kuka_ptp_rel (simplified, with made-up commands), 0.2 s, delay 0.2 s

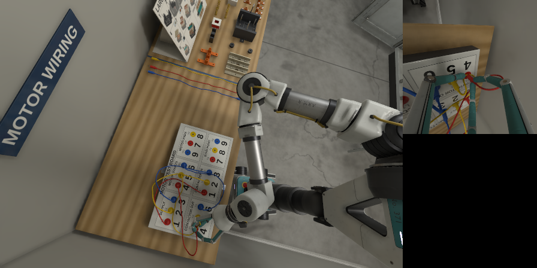R joints 70 29 -106 128 24 -64 69, 472 127 67, 44 44 -78, 55 56 62, 20, tips 0 -20 199, 7 12 197, -7 13 197. Torso joints 427. Base. Camera 565 -60 847, -10 -25 -96, -99 -7 12

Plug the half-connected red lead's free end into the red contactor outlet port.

PTP_REL {A1 0.18, A2 -0.03, A3 0.25, A4 0.21, A5 0.33, A6 -0.26, A7 -0.06}
GRIP(0.0)
